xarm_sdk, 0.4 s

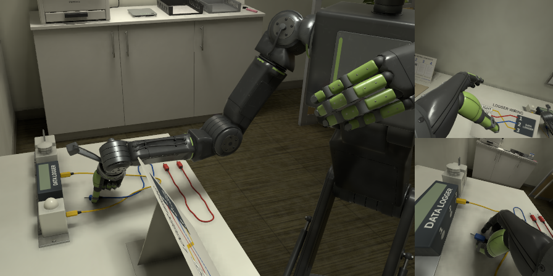R 416 -579 15, 20 -28 -94, -82 -58 0, 12, tips 15 28 124, 15 66 126, 7 43 74, -10 41 66, -21 39 60. L 527 74 492, 4 -76 -64, -98 9 -17, 96, tips 15 12 123, 21 -106 124, 4 -106 125, -13 -107 122, -28 -104 102. Base. Camera 1120 250 719, -75 -49 -45, -56 83 2
right.set_servo_cartesian([415.9, -579.0, 14.9, -179.8, -20.2, -54.9])
right.set_gripper_position(104)
right.move_thumb(15.1, 28.0, 124.2)
right.move_index(15.3, 66.1, 125.7)
right.move_middle(6.6, 43.5, 73.8)
right.move_ring(-9.7, 40.6, 65.7)
right.move_little(-21.1, 38.7, 59.8)
left.set_servo_cartesian([527.0, 73.9, 492.5, -165.6, -48.3, -105.8])
left.set_gripper_position(850)
left.move_thumb(15.0, 12.0, 123.1)
left.move_index(21.1, -105.6, 124.2)
left.move_middle(4.0, -106.2, 125.3)
left.move_ring(-12.6, -106.9, 121.5)
left.move_little(-28.1, -104.4, 102.2)
base.move(0.0, 0.0, 0.0)

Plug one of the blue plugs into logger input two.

right.set_servo_cartesian([417.4, -576.9, 9.9, -179.2, -19.8, -55.0])
right.set_gripper_position(16)
right.move_thumb(15.1, 34.2, 124.2)
right.move_index(16.3, 56.9, 125.4)
right.move_middle(6.5, 43.7, 73.1)
right.move_ring(-9.8, 40.5, 64.8)
right.move_little(-20.8, 38.6, 59.9)
left.set_servo_cartesian([527.7, 73.7, 492.3, -165.6, -48.3, -105.8])
